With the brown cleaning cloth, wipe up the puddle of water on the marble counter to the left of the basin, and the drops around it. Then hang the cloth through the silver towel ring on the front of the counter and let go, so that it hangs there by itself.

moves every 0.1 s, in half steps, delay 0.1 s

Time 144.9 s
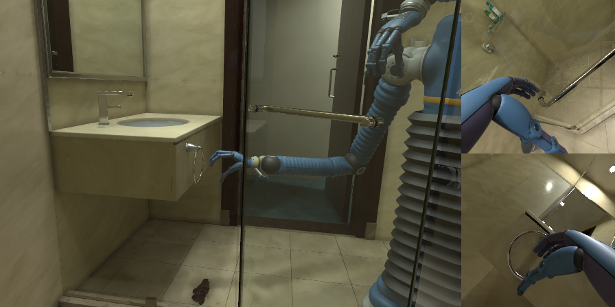C512 R487594585417555495446416493075t515497642i523587642m506587642r489587637e655592640 L600491464500600500581500559116t515527639i523389642m506389642r490388637e680439370

R534538506498514465500t501497501i500507500e467444574
R532538505498514465500t500496500e466452555
R529538507497514467500t500496498e467464539
R525538506497514467500
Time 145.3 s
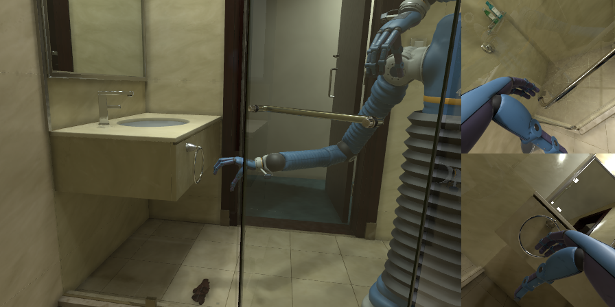C512 R495604587433574501426433502090t515490643i523595642m506595642r489596637e650580657 L599491464500600500581500559116t515527639i523389642m506389642r490388637e680438370

R519540507497514467500
R511538506499514467500
R507544505499514467500t500499498
R499562508497514471500e464502482
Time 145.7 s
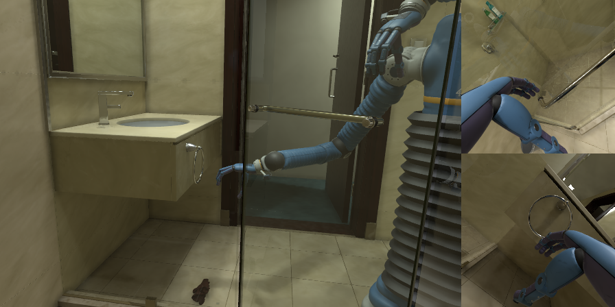C512 R499614589452588506413452512093t515487642i523595642m506595642r489596637e644576660 L599491464500600500581500559116t515527639i523389642m506389642r490388637e680439370

R488582510494516475500e468514470
R474588512494516477500e462520459
R464586508495514479500e457522452
R460576508497512481500e455520452
